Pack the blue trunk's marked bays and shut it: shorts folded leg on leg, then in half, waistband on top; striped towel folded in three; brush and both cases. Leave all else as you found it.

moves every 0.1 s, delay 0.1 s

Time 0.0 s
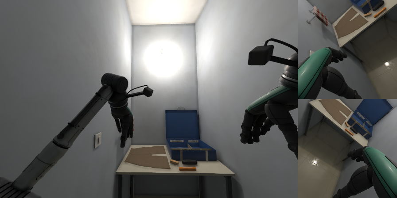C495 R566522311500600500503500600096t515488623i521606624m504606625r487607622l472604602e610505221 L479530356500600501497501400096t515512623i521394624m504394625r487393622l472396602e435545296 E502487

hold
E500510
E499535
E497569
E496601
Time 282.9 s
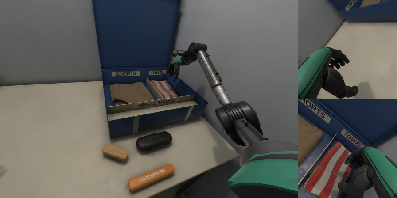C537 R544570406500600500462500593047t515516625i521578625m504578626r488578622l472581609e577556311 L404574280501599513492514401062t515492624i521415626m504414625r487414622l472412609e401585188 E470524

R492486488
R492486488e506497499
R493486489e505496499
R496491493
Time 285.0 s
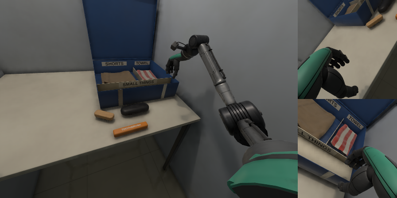C536 R540562400500600501462499593047t515516625i521578625m504578626r488578622l472581609e579555312 L404574281501599514492514401062t515492624i521415626m504414625r487414622l472412609e401585189 E470524

hold
hold
hold
hold
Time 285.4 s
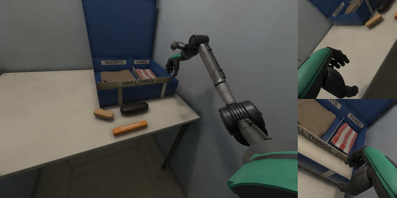C537 R540563399500600500462500593047t515516625i521578625m504578626r488578622l472581609e580555310 L404574280501599513492513401062t515492624i521415626m504414625r487414622l472412609e402585187 E470524

hold
hold
hold
hold
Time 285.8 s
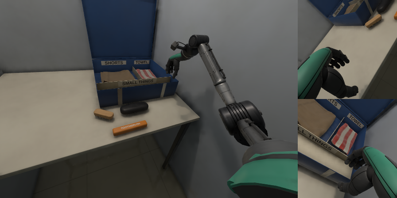C537 R540563400500600500462500593047t515516625i521578625m504578626r488578622l472581609e580555310 L404574280501599513492514401062t515492624i521415626m504414625r487414622l472412609e401585188 E470524

hold
E504500
E517500
E532500
E535500
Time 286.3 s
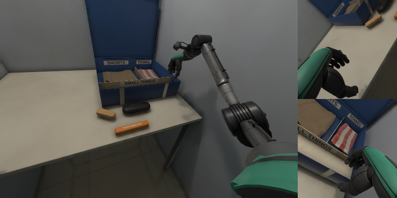C537 R545563398500600500465500594047t515516625i521578625m504578626r488578622l472581609e582555308 L405574283501599513488513402062t515492624i521415626m504414625r487414622l472412609e400585191 E472524

hold
hold
hold
hold
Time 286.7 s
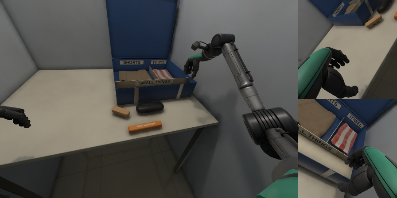C538 R563562393500600500475500597047t515516625i521578625m504578626r488578622l472581609e590554299 L412574293503599513478514403062t515492624i521415626m504414625r487414622l472412609e397585201 E478524

hold
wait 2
R490502489
R479505479500499500500
R474507474
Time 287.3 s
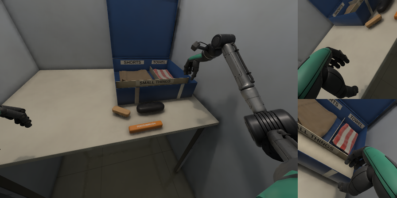C538 R560563390500600500475500597047t515516625i521578625m504578626r488578622l472581609e591555298 L412574293503599513478513403062t515492624i521415626m504414625r487414622l472412609e397585202 E478524

R475507474500499500500
R475507474500499500500
R475507474499498500500
R475507475
